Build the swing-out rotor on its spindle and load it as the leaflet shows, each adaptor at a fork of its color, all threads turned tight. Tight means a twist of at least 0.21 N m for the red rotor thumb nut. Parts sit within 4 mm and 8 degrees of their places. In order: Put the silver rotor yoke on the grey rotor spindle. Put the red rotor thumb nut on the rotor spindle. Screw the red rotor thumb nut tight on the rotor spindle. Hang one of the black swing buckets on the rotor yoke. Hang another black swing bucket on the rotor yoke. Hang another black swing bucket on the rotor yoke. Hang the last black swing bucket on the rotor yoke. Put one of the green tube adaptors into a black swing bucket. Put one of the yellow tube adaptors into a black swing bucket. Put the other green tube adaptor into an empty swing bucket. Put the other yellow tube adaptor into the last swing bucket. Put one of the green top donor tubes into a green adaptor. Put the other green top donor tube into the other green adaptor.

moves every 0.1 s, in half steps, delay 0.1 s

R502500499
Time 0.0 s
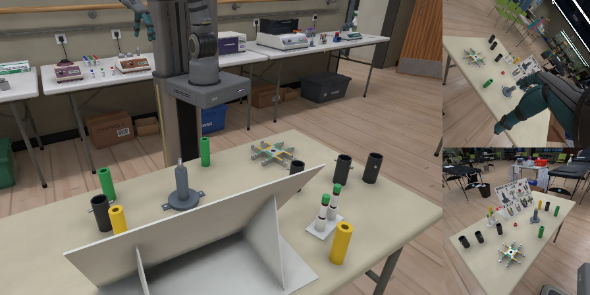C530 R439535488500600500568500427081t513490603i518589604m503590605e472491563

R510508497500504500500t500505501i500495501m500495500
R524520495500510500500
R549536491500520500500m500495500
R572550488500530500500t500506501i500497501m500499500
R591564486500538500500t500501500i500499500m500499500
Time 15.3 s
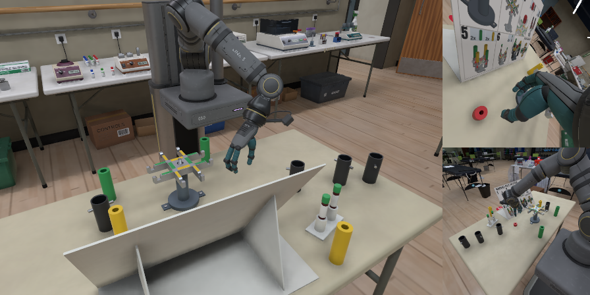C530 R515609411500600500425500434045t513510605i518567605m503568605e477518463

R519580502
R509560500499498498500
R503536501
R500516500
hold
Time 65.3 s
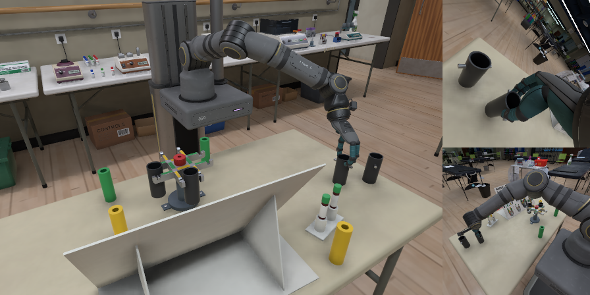C530 R591615430500600500522500402036t513512605i518561606m503560606e512536466

R474430497500508500500t501517496i500491497m500494498e474462497
R452414497500518500500t501517497i500490498m501492498e457444499
R419420496500530500500t501518496i499489497e443432502
R394434495500540500500e436430505
R377450495501546502500e430434508
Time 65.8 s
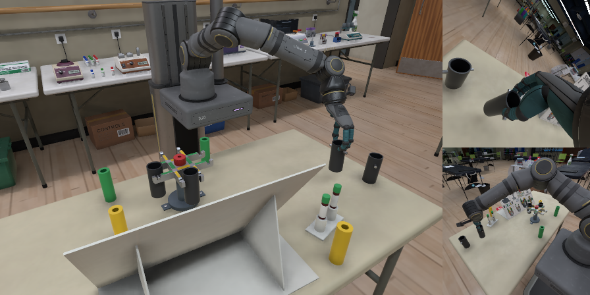C530 R583601430501600500511500401033t513514605i518560605m504559606e505528465

R369458494501548502500
R369462494501548502500
R369464494501548502500
R369464494501550502500e434448529
R369464494501550502500e434452533
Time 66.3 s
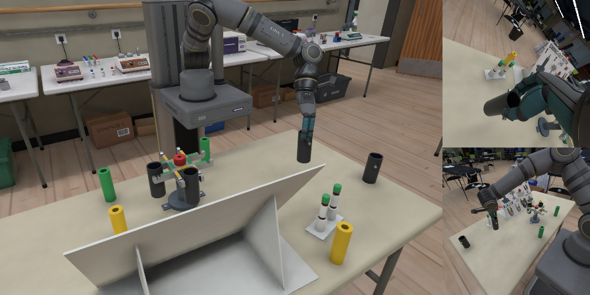C530 R556593429500600499477500403033t513514605i517560605m504559606e491514468

R369464494503550501500e437454539
R369464494503550501500e440454546
R369464494501550502500e446454552
R369464494501548502500e453456557
R369462494501548502500e457460562
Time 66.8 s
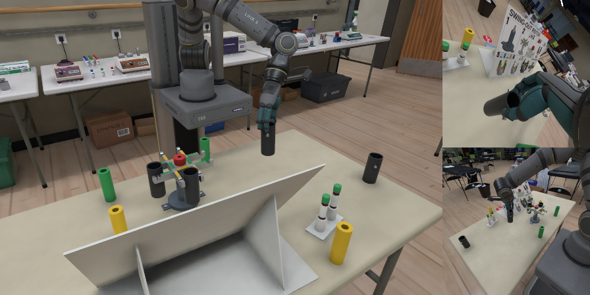C530 R532586428501600500448500415033t513514605i517560605m504559606e477504477

R369462494500550500500e465464564
R369464494500550500500e472468565
R369464494500550500500e481470565
R369464494501548502500
R369464494501548502500
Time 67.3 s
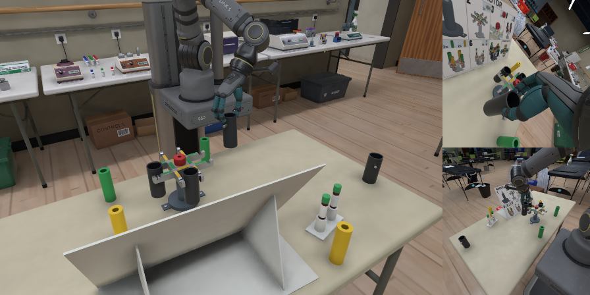C530 R502578426501600500419500441033t513514605i517560605m504559606e470496491

R371464493501548502500
R371464493501548502500
R376472493500548500500
R383486494500544500500e481502503
R404516497500536500500i500489498m500492497
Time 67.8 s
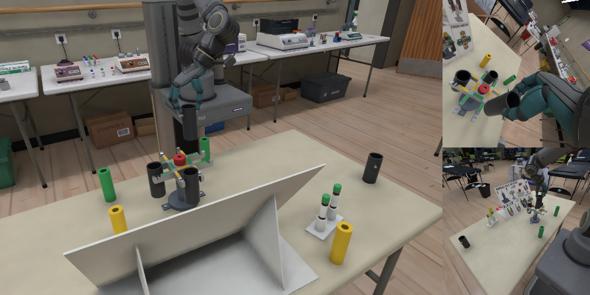C530 R475571425501600500404501472033t513514605i517560605m504559606e470493501

R429544497501526502500
R459558498501516502500
R481554498
R495534498
R500516500
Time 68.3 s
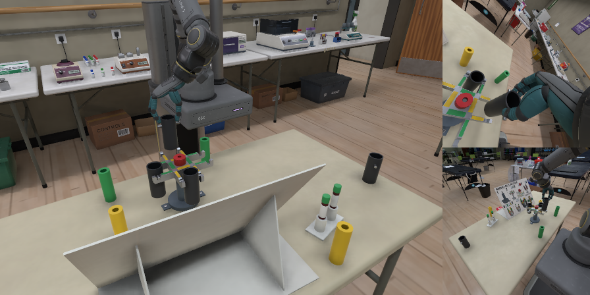C530 R463580425500600501401500487033t513514605i518560606m503559606e464496495

R500504500
hold
hold
R497500499
R497502499502500499500
R496504500
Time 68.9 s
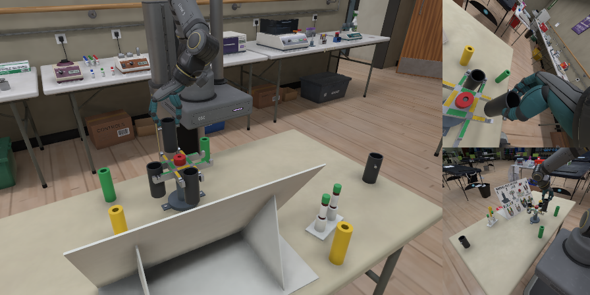C530 R463581425500600500401500487033t513514605i518560606m503559606e463496494

R496506500504498500500
R497512499
R500522500
R502540499
R500556500e477520467
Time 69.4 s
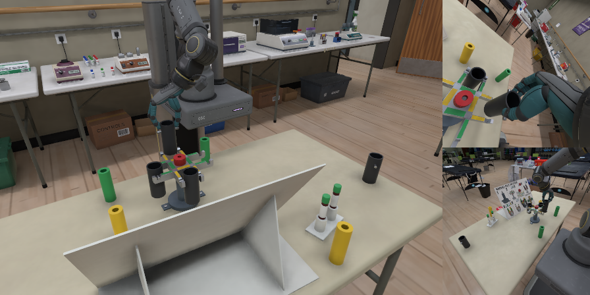C530 R463584425500600502401500486033t513514605i518560606m503559606e462497493

R500566500e476526461
R499568498e477530458
R502562499e484526463
R502550499e487522471
R500538500
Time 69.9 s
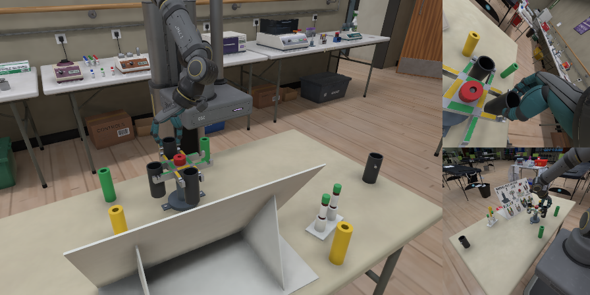C530 R463597425500600502401500486033t513514605i518560606m503559606e458502485

R500530500
hold
hold
R500502500
hold
hold
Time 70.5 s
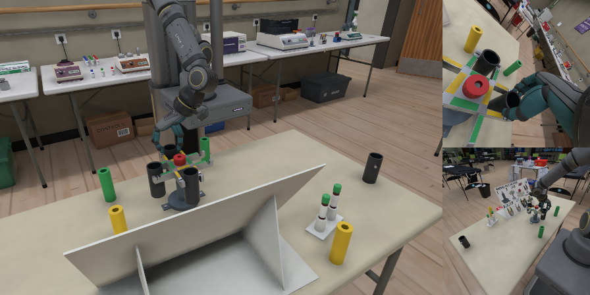C530 R463602425500600502401500486033t513514605i518560606m503559605e456505481

Rt500509499i500495499m500496499
R500500500t499500500i499500500m500499500
Rt500499500i500501500m500501500
Rt500499500i500502500m500502500
R500500500t500499500i500503500m500503500
R500496500t500498500i500504500m500503500
R500480500t500492500i500512500m500510500
R502458499t500492500i500513500m500511500
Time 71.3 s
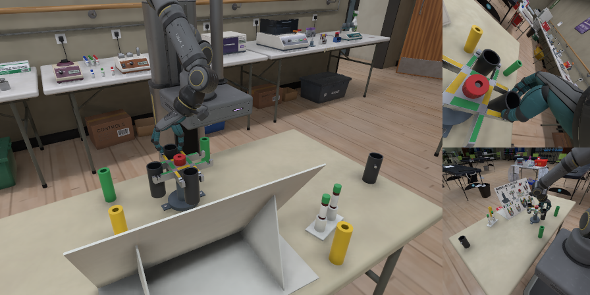C530 R463602425500600502401500486038t513511605i518562605m503562606e456505481

R515434499500494500500t500495500i500507500
R536422500499486498500t500500499e526466547
R568436502499474498500t500501500e530472537
R596462503500464500500t500501500e528482520
R617488506500456500500e528494497
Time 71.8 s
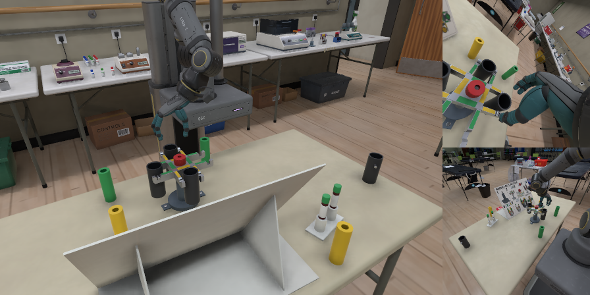C530 R468590425501600502402501479055t513505604i518573606m503573606e460499489

R626502506500454500500e525502483
R629508507499452498500e522508473
R631512506499452498500e523514466
R631512506499450498500e526518462
R631512506501450497500e529522461
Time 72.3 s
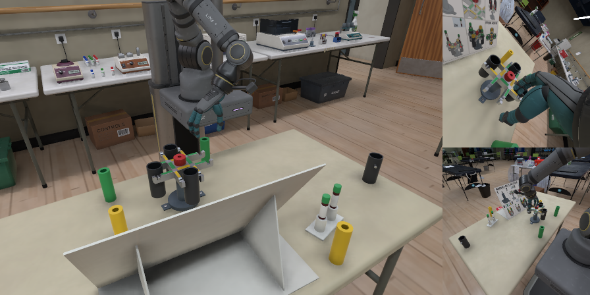C530 R493589426500600501414500449055t513506605i518573606m503573606e466499486

R631510506499450498500e533524459
R631512506499452498500
R630512504499452498500
R628512505499452498500
R628512505499450498500e549534460
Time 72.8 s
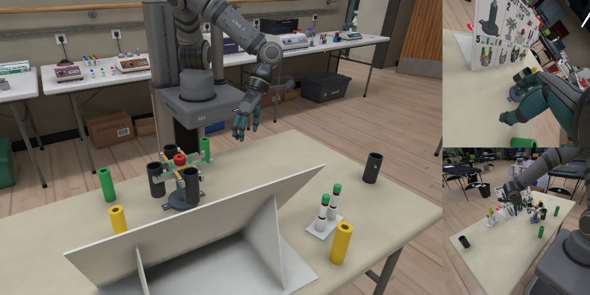C530 R521592428500600501438501422055t513506605i518573606m503573606e473505477

R629510507499450498500e550538461
R629510507499450498500
R631510506499452498500
R631512506499452498500
R630512504499452498500
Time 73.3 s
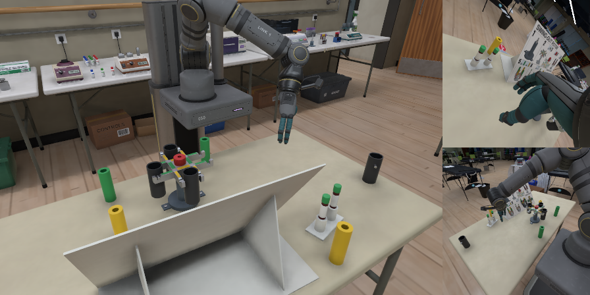C530 R548594429500600501469501405055t513506605i518573606m503573606e485512469

R628512505499450498500e560548481
R628510505499450498500e561552483
R628510505499450498500
R628510505499450498500
R630512504499450498500
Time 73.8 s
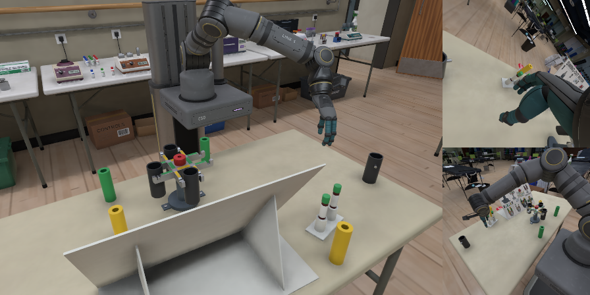C530 R576597431499600501504501400055t513506605i518573606m503573606e499522465

R630510504499452498500
R627510503498452496500
R625512504498452496500
R611520503498456496500
R593530503499464498500
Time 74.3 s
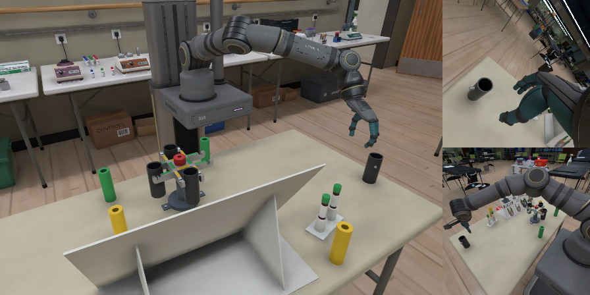C530 R600599432499600501535501407055t513506605i518573606m503573606e515535468

R560540499499476498500
R532542497
R509530496
R501514497
hold
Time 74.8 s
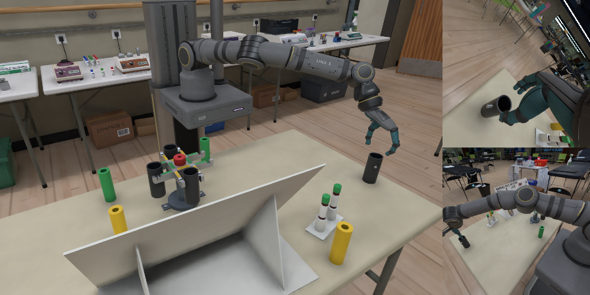C530 R616607433499600500554501416055t513506605i518573606m503573606e525547474

hold
hold
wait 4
R496516497e495516494
R496532497500498500500t500503500i500498500m500497500e497522495
R496544497t500505500i500496500m500495500
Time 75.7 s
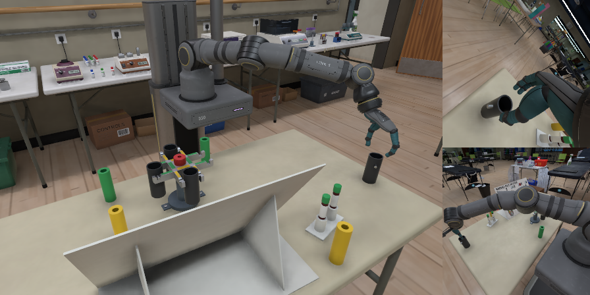C530 R616608433500600500554500416055t513506605i518573606m503573606e524547474

R499540498m500495500
R498526501t500504500i500496500m500495500
R497512499t500504500i500496500m500494500
Rt500504500i500495500m500494500
Rt500504500i500495500m500494500
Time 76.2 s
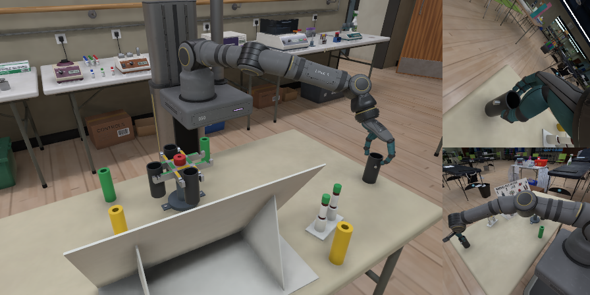C530 R616615433500600500555500416043t513511605i518568606m503566606e525551473

Rt500504500i500495500m500494500
Rt500501500i500494500m500499499
Rt500499500i500497500
R500496500t500507499i499496499m500496499
R497478499t500513498i499494498m500494499
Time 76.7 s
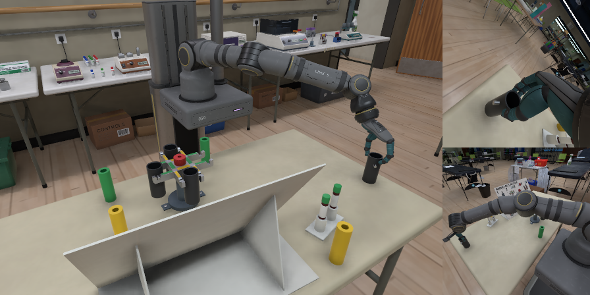C530 R616615433500600500555500416036t513513605i518562606m503561605e525551473

R493456499t500509499i500497499m500496500
R473430496501496497500t500510498i500496499m501496499
R448414495502490499500t501511498i500494499
R414422489500484500500t501513498i499493499m501495498e400412443
R385438486500478500500t501514498i499492499m500494498e375414442
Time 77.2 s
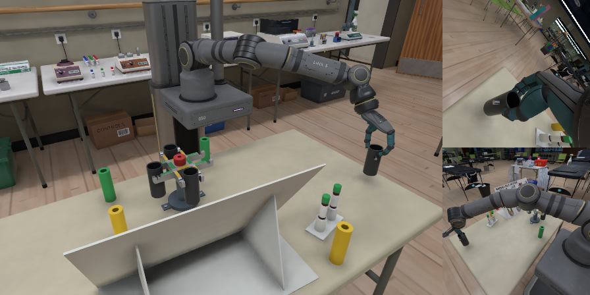C530 R613606432501600500556500417034t513515604i518562605m503560606e520544470

R368454486500476500500t501516497i499491498m500493498e359422450
R359462486501474502500i500490498e355428465
R357466487501474502500t501516497e356438481
R357468487501474502500e359448495
R359468486503474501500e360460506
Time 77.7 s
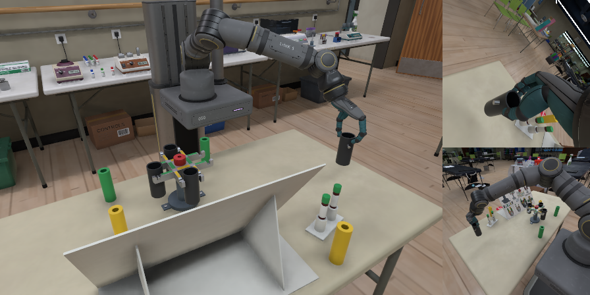C530 R587596429501600499569499428033t513515604i518561605m503560605e492527460

R359468486501474502500e360470515
R360468485501474502500e361484523
R360468485501474502500e361498527
R360468485503474501500e362516533
R360466483502474499500e364530537
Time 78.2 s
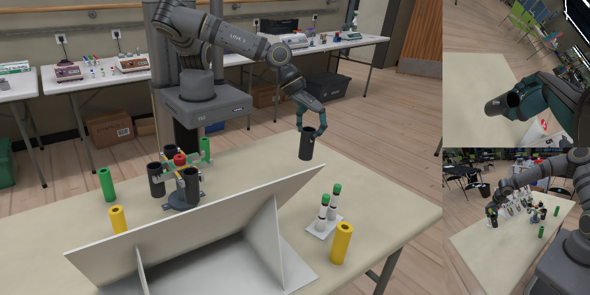C530 R558589426500600499581500442033t513515604i519561605m503560605e463521463

R360466483502474499500e371544542
R360466483500474500500e380554547
R360466485501474502500e393560549
R360466485501474502500e407562551
R360466485500474500500
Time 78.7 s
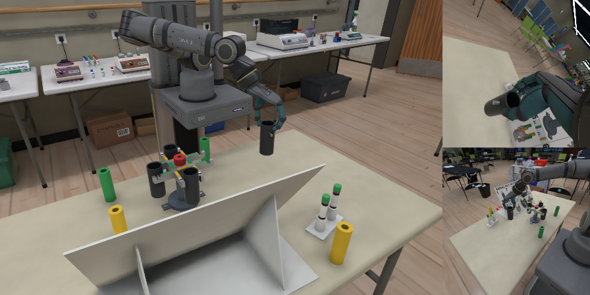C530 R528583423500600500591500458033t513515604i519561605m503560605e436529472

R360468485500474500500
R362468484500474500500
R368472486503474501500
R385486486503478501500e471538528
R408504490503482501500
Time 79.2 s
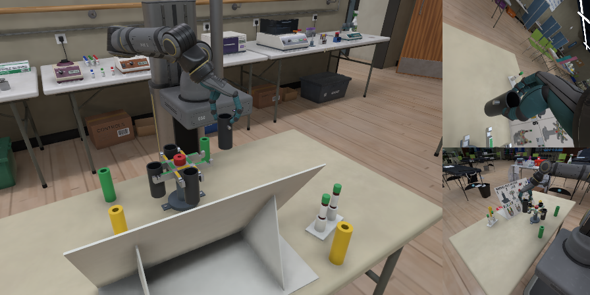C530 R500576420500600499597500475033t513515604i519561605m503560605e422540483

R443524493
R469536496500494500500
R489530496
hold
hold
